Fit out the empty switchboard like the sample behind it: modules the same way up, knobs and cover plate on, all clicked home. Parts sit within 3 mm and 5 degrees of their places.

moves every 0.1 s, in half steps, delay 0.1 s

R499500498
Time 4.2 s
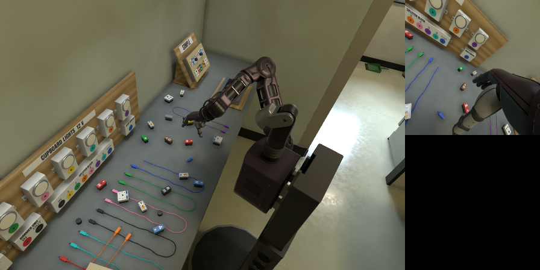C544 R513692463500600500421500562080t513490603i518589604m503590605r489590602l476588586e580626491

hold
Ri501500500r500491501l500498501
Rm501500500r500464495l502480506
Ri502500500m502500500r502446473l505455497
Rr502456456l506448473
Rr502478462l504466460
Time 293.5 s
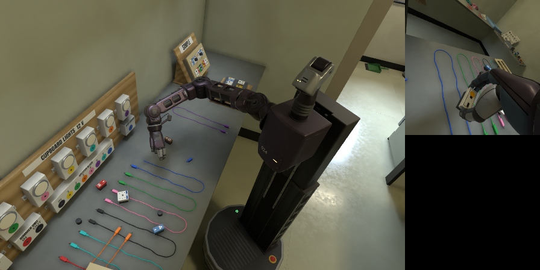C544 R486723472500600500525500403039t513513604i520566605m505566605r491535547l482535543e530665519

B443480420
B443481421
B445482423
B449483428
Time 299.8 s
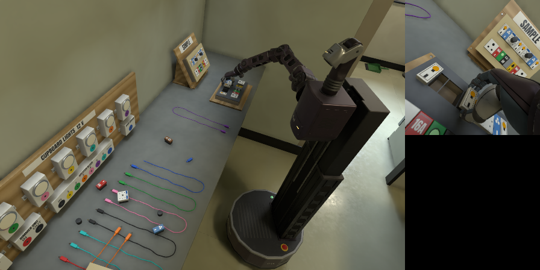C544 R572735628500600499406501535045t512511604i521569605m505569605r491536547l482535543e635651586

R499466498t500507500i499493500m501493500r500498508l500498507
R501474496502500500500t500513500i499487500m501488500
Rm501488500
R500500498t500511500i500489500m500489500
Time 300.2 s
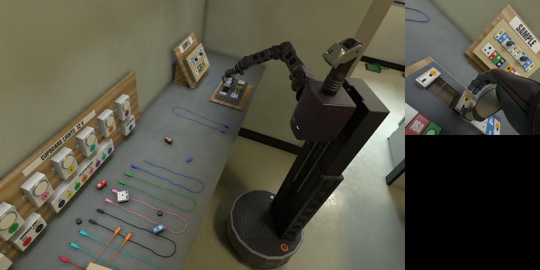C544 R572730628500600500406500535027t512520605i520559605m506560606r491534555l482533549e636647586

R500502498t501503499i500498500m500497499l501500500
R501502496501500502500t500502500i500496500m500496500l501500500
R501502496t500501499m500498499
Rt501506499i499496499m500496499r500500499l500500499
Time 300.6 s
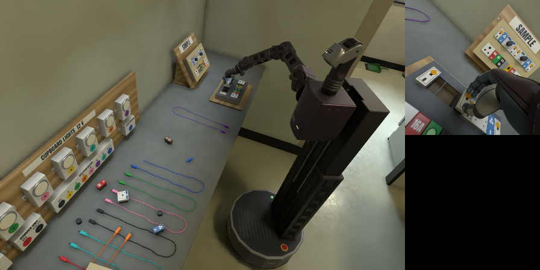C544 R572731628499600500406499535016t513524604i520554605m506553605r491534555l482533550e636648586

R500504498t500501500i500499500m500499500r500500501l500500501
R499508498t500504499i500498499m500498499r500500499l500500499
R499514498t500499500i500501500m500500501r500500501l500500501
R499520498t500504499i500498499m500498499r500500499l500500499
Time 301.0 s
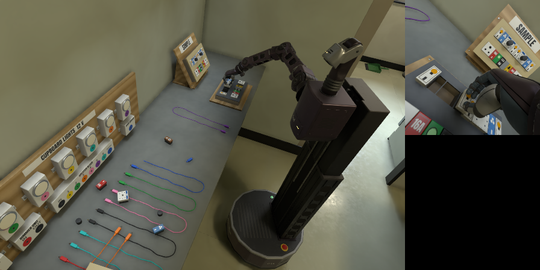C544 R572732628499600500407499536012t513527603i520552604m506551604r491534555l482533549e636649586

R501526496t501507498i499496499m499497499r500500498l501500498
R499526496t501509498m499496499
R501526496r500500498
R499532498i500497500r500500498l501500498
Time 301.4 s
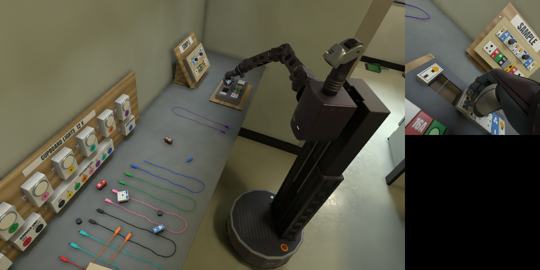C544 R572734628498600501407498536003t514533602i519550604m505548603r492534553l483533548e635651586

R500536498r500500498
R499530498t499499501m501501501r500500498l500500498
R501524494t499498501i500502501m501502501
R501506494t499495502i500504502m500504502l500501500
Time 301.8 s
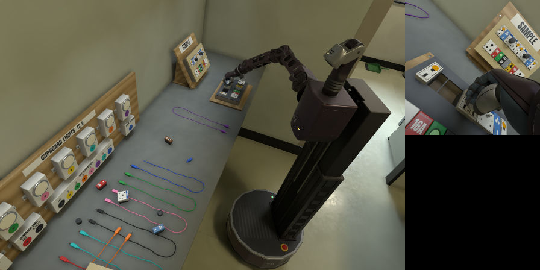C544 R572735628497600501407497536000t514536601i519547603m505547603r492533551l482533545e635653586

R501486496t499490503i501507502m500507502r500500503l500500501
R501482496t499487503i501508502m500508502l500501503
Rl500500503
Rr500500502
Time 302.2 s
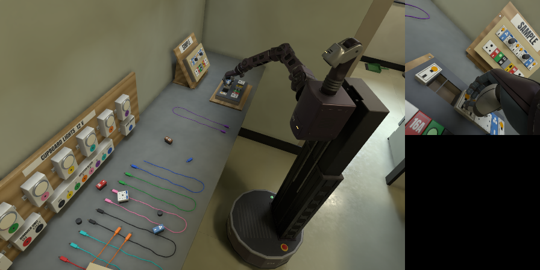C544 R573733628499600500407499535017t513525604i520555605m505555605r492533553l482533548e636650586

hold
Rm500501500r500500501l500500501
R499492498r500500501
R499480498
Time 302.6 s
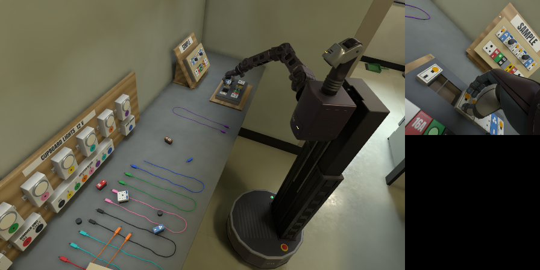C544 R572732628499600500406499535020t513523604i520556605m505556605r492533555l482533549e636649586

R498464489500496498500t500488500i500512500m500511500
R497450477500486498500t500482500i500518500m500518500
R497454452500470498500
R496472421500448498500
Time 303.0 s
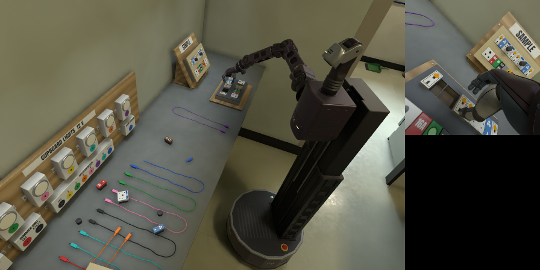C544 R572725623500600500403500526049t513509605i520571605m505571605r492533555l482533549e639642586

R495494398499434498500
R493504389498426500500
R495506400498434500500
R496504423498448500500
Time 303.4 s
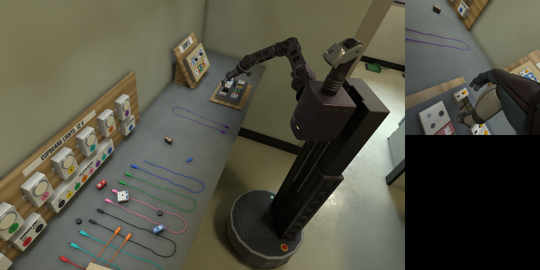C544 R572724601501600500403501475056t513505604i520573605m505574605r492533555l482533549e642641586

R497502452498468500500
R499502479500486500500
R499500494
hold
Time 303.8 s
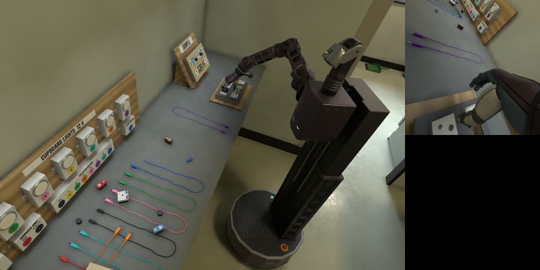C544 R571725597501600500406501465056t513505604i520573605m505574605r492533555l482533549e642642586

hold
B502501503
B508504510
B516509521
R493500494 B525514534
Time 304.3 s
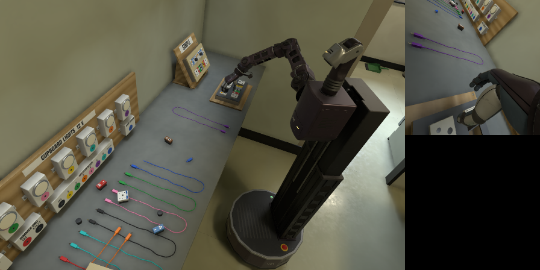C544 R568724595500600500407500463056t513505604i520573605m505574605r492533555l482533549e635642584

B532518545
B539522554
B545526562
B550528568
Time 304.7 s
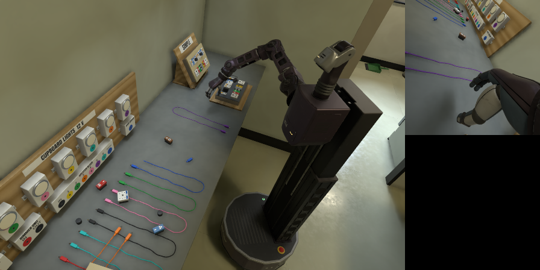C544 R536725571500600500413501451056t513505604i520573605m505574605r492533555l482533549e602642569

B554531575
B556533578
B556534579
B556534580
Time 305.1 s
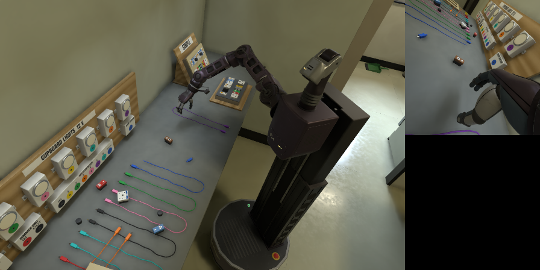C544 R493725526501600500426501433056t513505604i520573605m505574605r492533555l482533549e558642538

B554533577
B553531574
B549529568
B545526562
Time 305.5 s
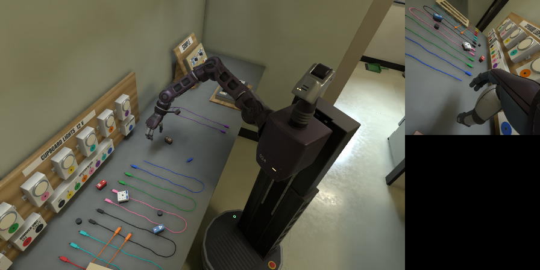C544 R463725472501600501443501418056t513505604i520573605m505574605r492533555l482533549e523642499

B539522553
B531517544
B523513533
B516508521
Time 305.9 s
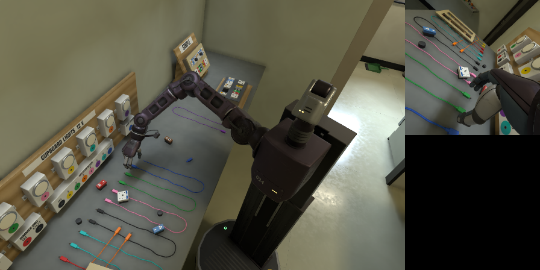C544 R449725432500600501457501410056t513505604i520573605m505574605r492533555l482533549e507642472

B507504509
hold
hold
hold
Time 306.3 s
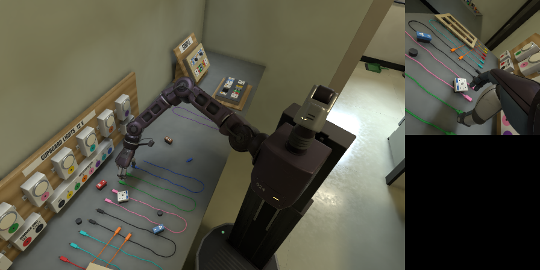C544 R448725426500600501459501409056t513505604i520573605m505574605r492533555l482533549e505642468

hold
hold
hold
hold
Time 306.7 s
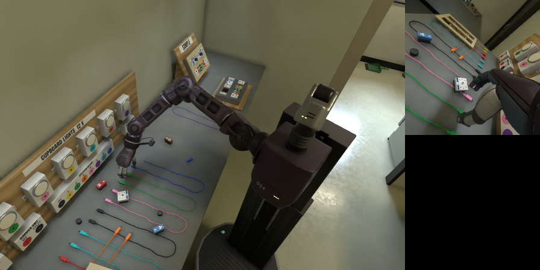C544 R448725426500600501459501409056t513505604i520573605m505574605r492533555l482533549e505642468

R499500487500486500500
R495502470500472500500
R489504450500450500500
R487506435500434500500
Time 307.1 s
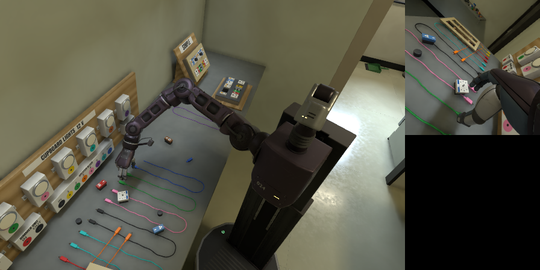C544 R447725421500600501477501403056t513505604i520573605m505574605r492533555l482533549e502647466

R484508428500426500500
R485512433500432500500
R491524451500450500500
R497536468500468500500
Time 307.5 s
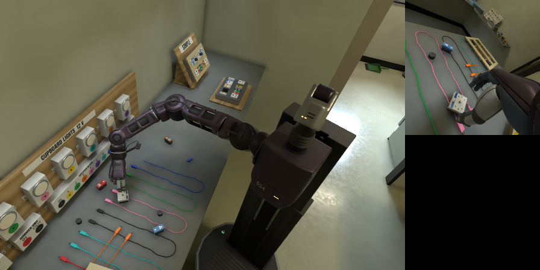C544 R444727409500600500519500402056t513505604i520573605m505574605r492533555l482533549e493662453

R501538486500484500500
R501530494
R502516499
hold
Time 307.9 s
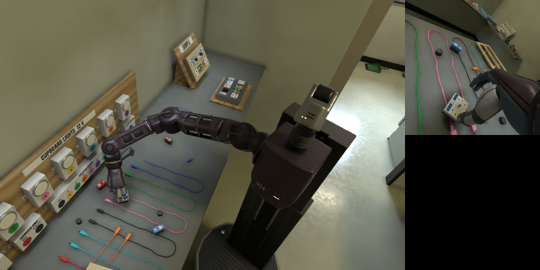C544 R443735406500600500530500404056t513505604i520573605m505574605r492533555l482533549e492667448

hold
hold
hold
R502500500
hold
R502498500
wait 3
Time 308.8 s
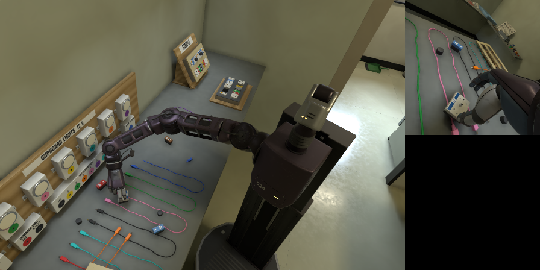C544 R443735407500600500529500404056t513505604i520573605m505574605r492533555l482533549e492667448

R502508500
R501520504500502502500
R499536504
R499542504
R501536502
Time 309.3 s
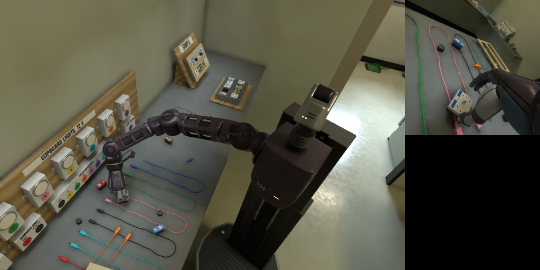C544 R443740408499600500528500404056t513505604i520573605m505574605r492533555l482533549e492671445

R502524500t500507500i500494500m500494500
R502512499t500513500i500488500m500488500
R502506499i500488500m500488500
Rt500502500i500499500m500499500
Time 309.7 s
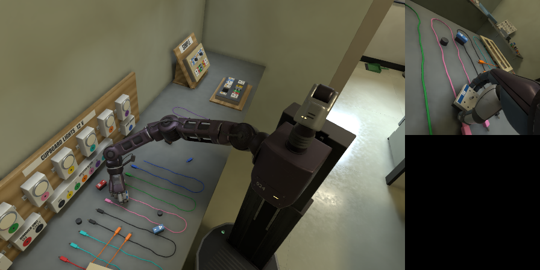C544 R443745408500600500529500404041t513512605i520565605m505566606r492533555l482533549e492673443

Rt500505499i499500499m500500499r500501499
R502502500t501511499i499498500m500498499r500500498l500500498
Ri499496500m500496499r500500497l501500498
Rt501512499i500493500m500494499
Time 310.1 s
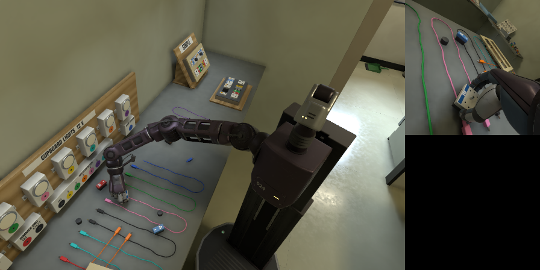C544 R443745408499600500529500404040t513513605i519567605m505567605r492534553l482533548e492673443

Ri500492499m500493499r500500498l501501498
Rt501512498r500500498l500500498
R502492499r500500498l500500498
R502476499r500500498l500500498
R502446499500502500500
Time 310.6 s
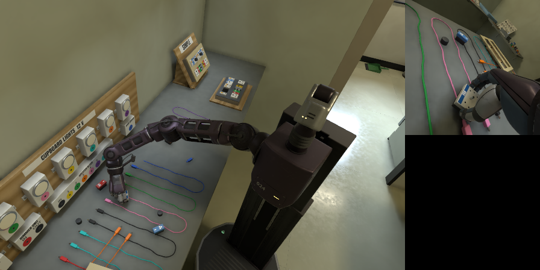C544 R443744408500600500529500404040t513513605i520565605m505566605r492533551l482534546e492672444

R502412500r500500498l500500498
R506400508502514499500
R512416517500534498500
R521446532500556500500
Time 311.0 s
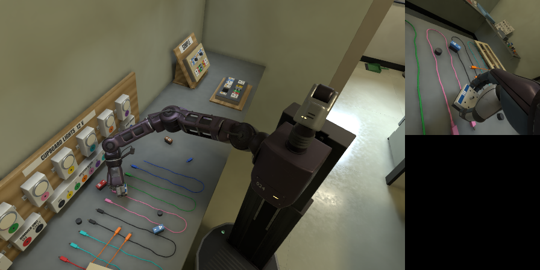C544 R443728409500600501521501402040t513513605i520565605m505566605r492533549l482534544e494660455

R527476543500576500500r500501499l500501499
R529492544500578500500
R523498532498562500500e534446537
R514500520498540500500
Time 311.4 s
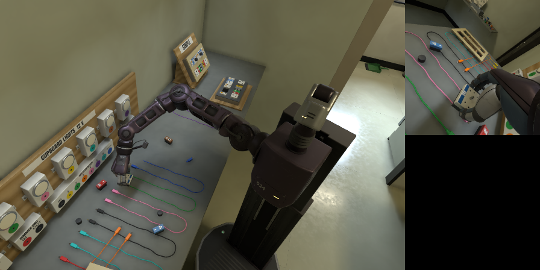C544 R448723418500600501468501405040t513513605i520565605m505566605r492534548l482535543e503644467

Rr499501500
hold
hold
hold
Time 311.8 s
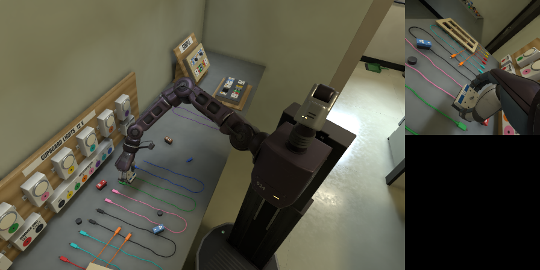C544 R449723419501600500461500408040t513513605i520565605m505566605r491535548l482535543e504643468

Rr500501499
B499499495
B498497487
B496495477
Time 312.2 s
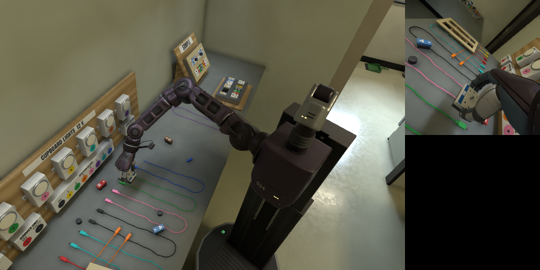C544 R449723422501600500460501408040t513513605i520565605m505566605r491536547l482535543e505643470

R502498500 B495493468
B493492459
B492490451
B491489445
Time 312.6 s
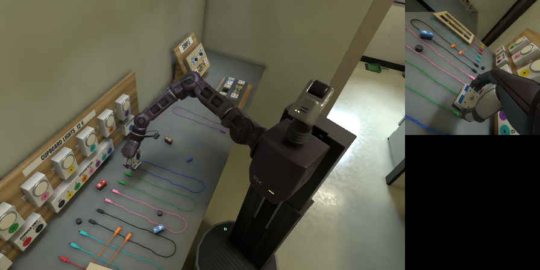C544 R452723444501600500450500414040t513513605i520565605m505566605r491536547l482535543e514643485

B490487437
B489486431
B488485426
B487484423
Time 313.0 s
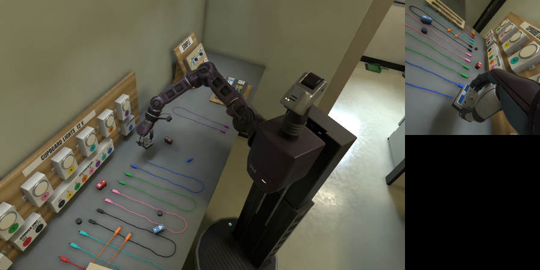C544 R466723485501600500431500428040t513513605i520565605m505566605r491536547l482535543e532643508

B487484420
R502498499502502500500 B487484418
B486484417
B486483418
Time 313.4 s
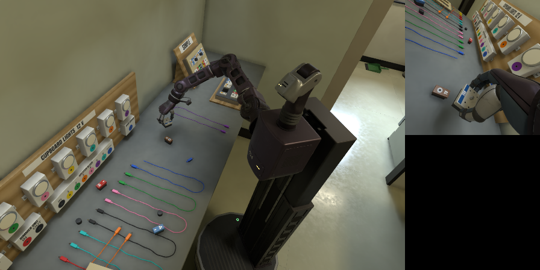C544 R491723525501600500415501447040t513513605i520565605m505566605r491536547l482535543e560643530

B487484420
B487484422
R499498496 B488485426
B489486431
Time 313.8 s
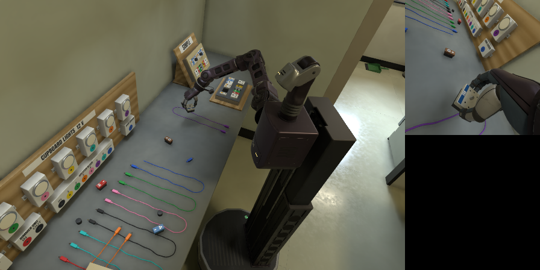C544 R518723552501600500406501465040t513513605i520565605m505566605r491536547l482535543e591643545

B490487437
B491488444
B492490450
B493492459
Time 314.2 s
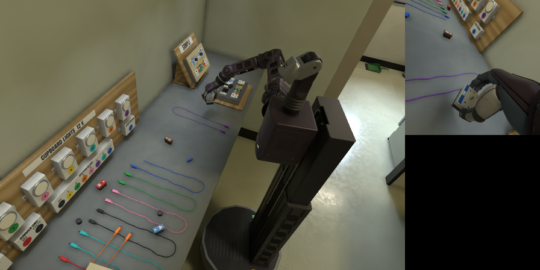C544 R547723572501600500401501484040t513513605i520565605m505566605r491536547l482535543e616643551

B495494468
B497495478
B498497486
hold
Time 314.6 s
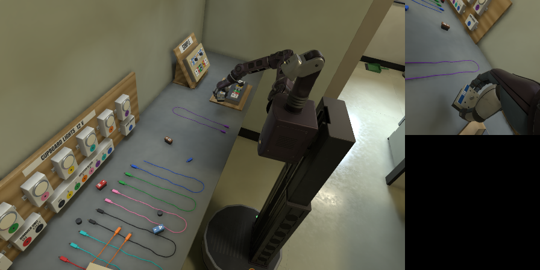C544 R557723576501600500401501489040t513513605i520565605m505566605r491536547l482535543e627643552

hold
hold
hold
hold
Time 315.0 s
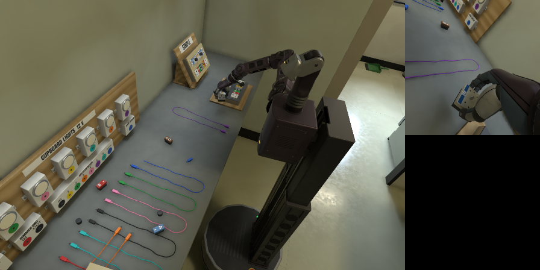C544 R557723576501600500401501489040t513513605i520565605m505566605r491536547l482535543e627643552

R502498509500514500500
R505498522500532500500
R512498538500554500500
R515500549500568500500
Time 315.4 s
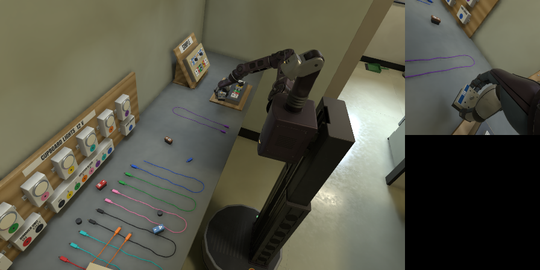C544 R558723581501600500401501510040t513513605i520565605m505566605r491536547l482535543e627641551

R513498542502560500500
R507498530502544500500
R505498522500536500500
R507498522500534500500
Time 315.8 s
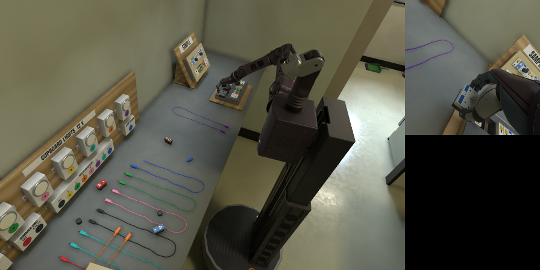C544 R561723589501600500410501544040t513513605i520565605m505566605r491536547l482535543e622634552

R507498522502532500500
R507498522500536500500e400448497
R505502524498540500500e389460492
R506502528500544500500e400478488
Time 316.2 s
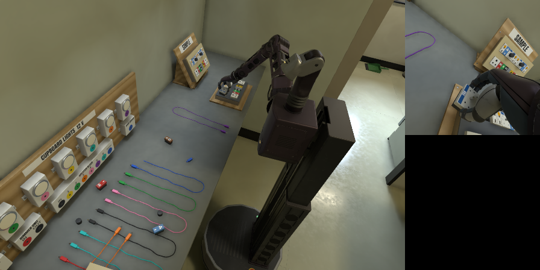C544 R562722594500600499424501565040t513513605i520565605m505566605r491536547l482535543e604624551

R511502531500548500500
R516500543500562500500
R520498554500576498500
R519498558502582499500
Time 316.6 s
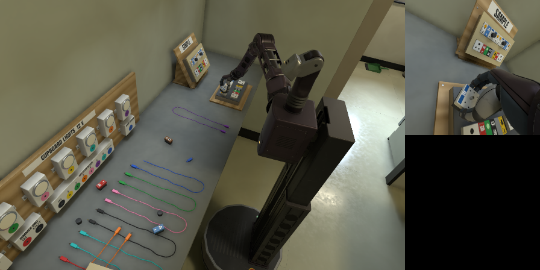C544 R565723605500600499465501594040t513513605i520565605m505566605r491536547l482535543e585623547

R517498559502582499500
R515500551502574500500
R514500544500564500500e458546494
R514502536498554500500e494538507
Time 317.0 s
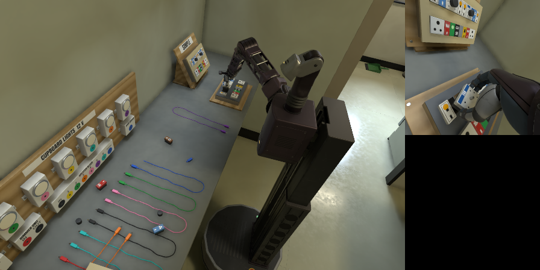C544 R567723614499600499509501600040t513513605i520565605m505566605r491536547l482535543e571631544

R513512530499548498500e539538528
R511522523500538498500e573542540
R511524515502524499500e585542539
R508514510506508499500e581538532
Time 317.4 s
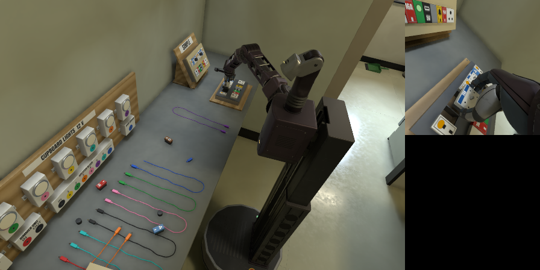C544 R569728619500600498535502594040t513513605i520565605m505566605r491536547l482535543e582639551

Re554522517
R500496500504500501500
hold
R499498498
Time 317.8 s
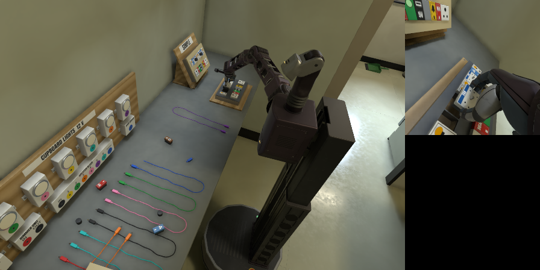C544 R570728620500600500536500593040t513513605i520565605m505566605r491536547l482535543e589641553

hold
hold
hold
hold
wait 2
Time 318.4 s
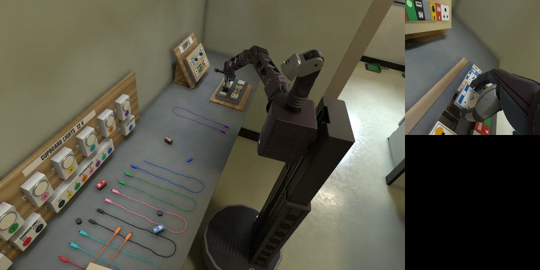C544 R569728620500600500536500593040t513513605i520565605m505566605r491536547l482535543e589641553

hold
hold
R501496496
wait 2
R501498496
hold
R501496496
R501492496
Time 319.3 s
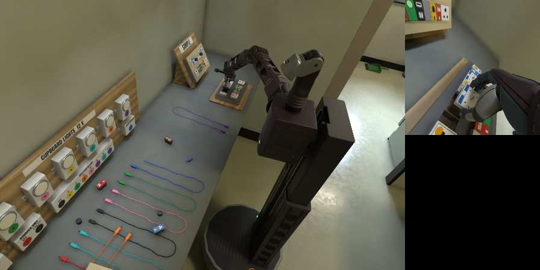C544 R569728620500600500536500593040t513513605i520565605m505566605r491536547l482535543e589641553

R501488496
R501488496
R501490496
hold
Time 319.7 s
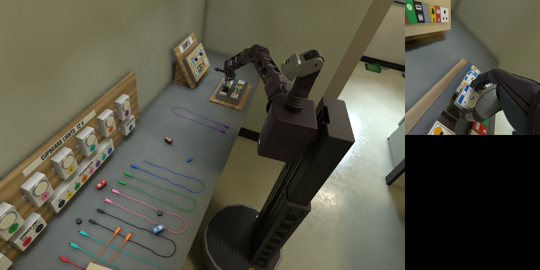C544 R570726620500600500536500593040t513513605i520565605m505566605r491536547l482535543e590640553

R500496498
hold
hold
R499500496
R499504496498502500500
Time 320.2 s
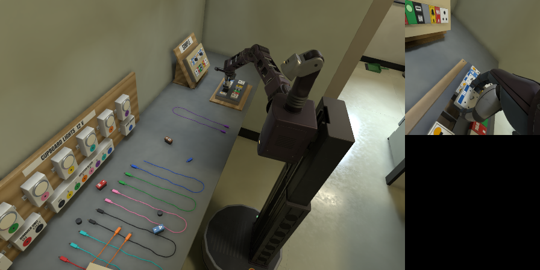C544 R570726620500600500536500593040t513513605i520565605m505566605r491536547l482535543e590640553

R499506496
R501508496
hold
hold
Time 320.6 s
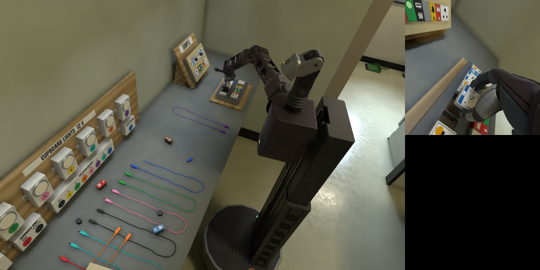C544 R569728620501600499537500593040t513513605i520565605m505566605r491536547l482535543e589641553

R500498498
hold
hold
R501494496
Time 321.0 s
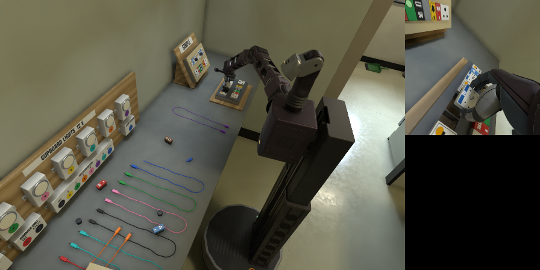C544 R569728620500600499537500593040t513513605i520565605m505566605r491536547l482535543e589641553

R501490496
R501486496
R501488496
R501492496
